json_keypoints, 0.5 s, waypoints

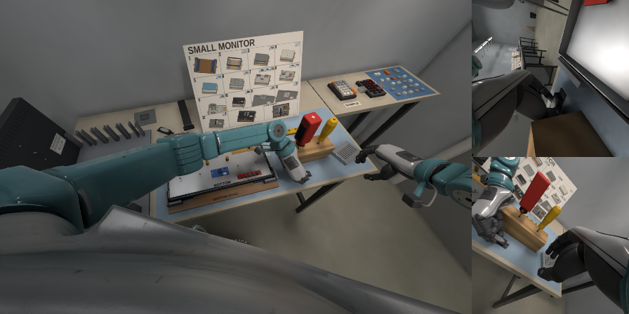R 456 -292 125, 15 7 -99, 89 41 17, 34, tips 15 23 125, 21 72 125, 4 71 125. L 450 -145 7, 32 -52 -79, 85 53 0, 8, tips 15 -30 124, 16 -62 125, 6 -44 67. Base. Head 16 58. Camera 126 18 563, 51 14 -85, 27 -96 0
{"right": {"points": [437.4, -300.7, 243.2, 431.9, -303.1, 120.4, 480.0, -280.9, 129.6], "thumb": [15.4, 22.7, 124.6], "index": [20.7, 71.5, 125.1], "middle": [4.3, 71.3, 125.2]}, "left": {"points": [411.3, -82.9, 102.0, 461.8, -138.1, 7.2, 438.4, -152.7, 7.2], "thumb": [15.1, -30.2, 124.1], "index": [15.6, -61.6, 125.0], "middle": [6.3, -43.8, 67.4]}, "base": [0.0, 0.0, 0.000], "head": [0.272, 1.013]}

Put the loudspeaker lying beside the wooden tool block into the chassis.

{"right": {"points": [437.4, -300.7, 243.2, 431.6, -303.2, 120.4, 480.2, -280.7, 129.6], "thumb": [15.3, 21.8, 124.9], "index": [20.7, 71.6, 125.1], "middle": [4.0, 71.5, 125.0]}, "left": {"points": [383.6, -88.8, 152.1, 430.9, -146.0, 57.3, 413.9, -156.6, 57.3], "thumb": [16.3, -45.5, 119.5], "index": [17.5, -48.0, 120.6], "middle": [6.3, -43.8, 64.2]}}
